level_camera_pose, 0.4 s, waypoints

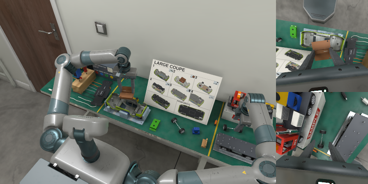R 509 994 692, 4 98 21, -19 21 -96, 60. L -101 916 899, 0 100 1, -99 0 16, 63. Base. Camera 1880, -3 72 69, 100 4 0
R627749423504598521481521404060 L475729475500600501401500516063 B500500500

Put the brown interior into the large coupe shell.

L473740468500600500410500544057
